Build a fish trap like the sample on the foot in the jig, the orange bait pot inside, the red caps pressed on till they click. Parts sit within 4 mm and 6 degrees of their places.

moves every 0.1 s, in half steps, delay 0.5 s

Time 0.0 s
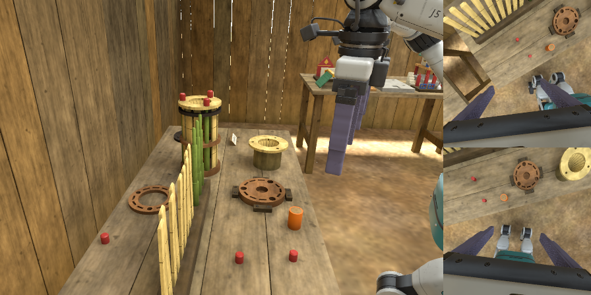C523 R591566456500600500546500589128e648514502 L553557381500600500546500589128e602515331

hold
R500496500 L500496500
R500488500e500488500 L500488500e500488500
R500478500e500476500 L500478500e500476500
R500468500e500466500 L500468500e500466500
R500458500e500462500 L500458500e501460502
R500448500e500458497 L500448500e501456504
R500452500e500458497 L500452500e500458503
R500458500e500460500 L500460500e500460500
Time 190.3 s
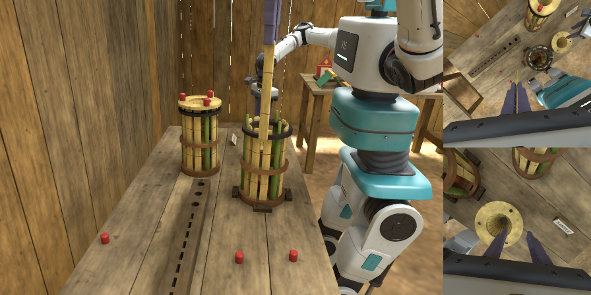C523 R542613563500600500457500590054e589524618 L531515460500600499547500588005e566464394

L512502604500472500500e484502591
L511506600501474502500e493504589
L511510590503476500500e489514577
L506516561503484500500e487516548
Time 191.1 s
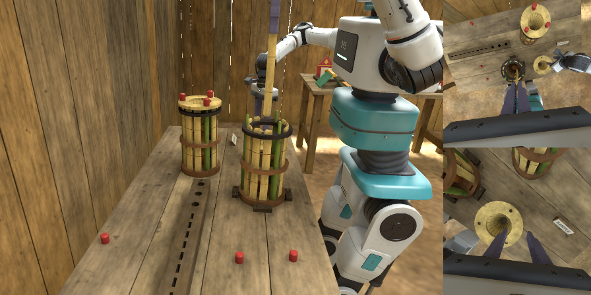C523 R543613563500600500457500590054e589524618 L538515503501600500508500600005e560462432

hold
hold
hold
hold
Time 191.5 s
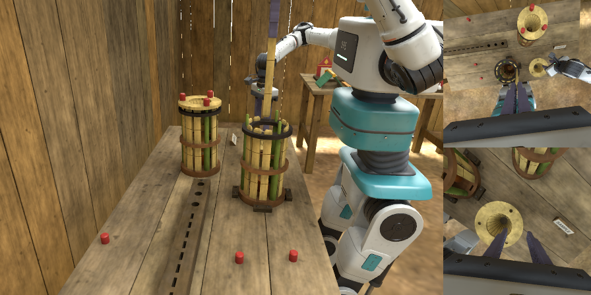C523 R542613563500600500457500590054e589524618 L538518505500600500507500600005e559463434

L500510500
L502520499
L502526499499502498500
L500532500
L498550501500500500500
L500568500e487508493
L500584500e486510495
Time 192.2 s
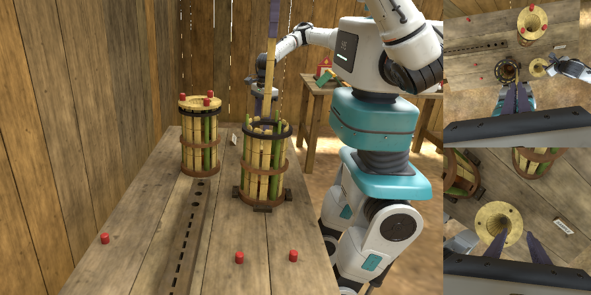C523 R542613563500600500457500590054e589524618 L538520505500600500507500600005e558463434

L500592500
L500586500
L500572500
L500560500
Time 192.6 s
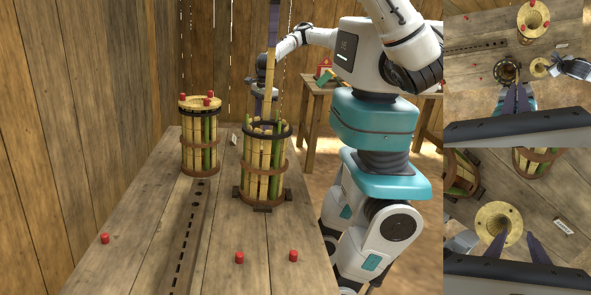C523 R542613563500600500457500590054e589524618 L538528505500600500508500600005e555465432

R500502500 L500556500e491510507
R500510500 L500570500e490514513
R500520500 L500586500e482522516
R498532501 L500592500
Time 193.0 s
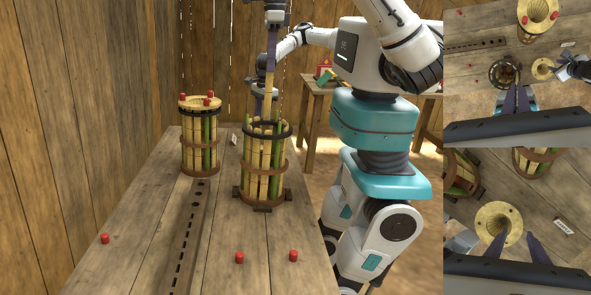C523 R542613563500600500457500590054e589524618 L538547505500600500508500600005e551469432

R498540501 L500586500
R500538500 L500568500
R500530500 L500546500
R500522500 L500532500
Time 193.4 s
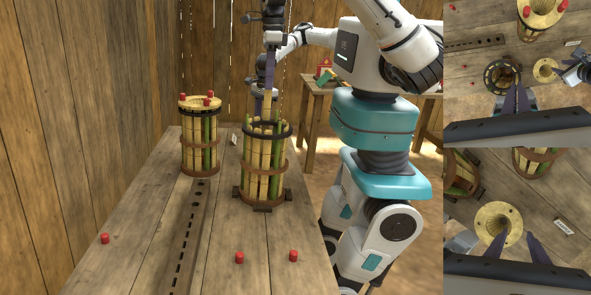C523 R542615563500600500457500590054e589524617 L538565505501600500508500600005e548473435

R500518500 L502526499e499506511
R500510500 L502516499
hold
hold
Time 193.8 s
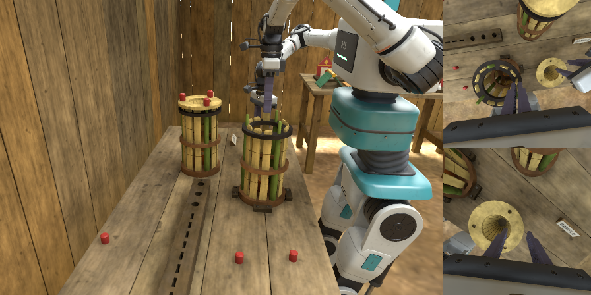C523 R542623563500600500457500590054e587527617 L538580505501600500508500600005e544479438

R500500500
R500500500500500500472 L498500501500500500511
hold
hold
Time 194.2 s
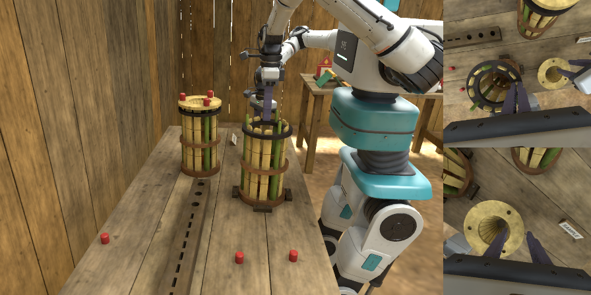C523 R542625563500600500457500590054e586528616 L538583505500600500508500600005e543480440

hold
hold
hold
hold
hold
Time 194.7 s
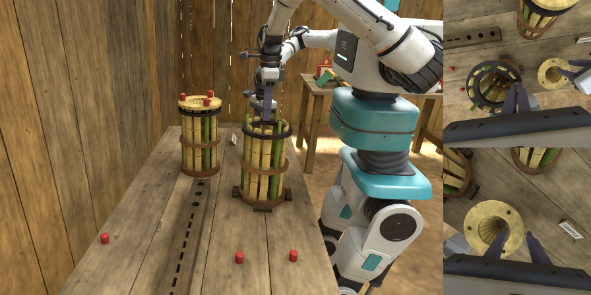C523 R542625563500600500457500590035e586528616 L538583505500600500508500600016e543480440

R500486500 L500484500
R500468500 L500468497
R500440500 L497454490500502500500
R499416498 L493452475500504500524
R498404494 L484464444500506500500e506480440
R497400487 L477480412500508500500e506484417
R495400474 L472492395500510500500e505494402
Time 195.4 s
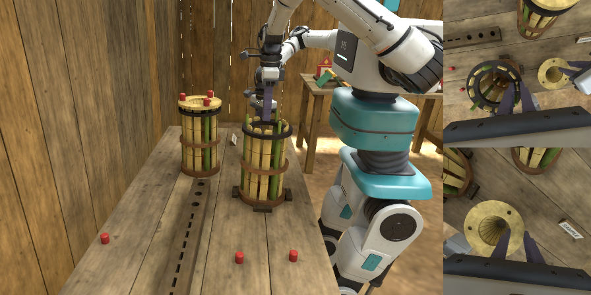C523 R542622563500600500457500590035e587527617 L538580505500600500508500600016e544478438

R493402462 L470498392500510500500e506504400
R491406456 L471502394497510500500e508510403
R489408450 L471506394497510500500e513514406
R488408449e455450471 L472520395498510501500e516522412
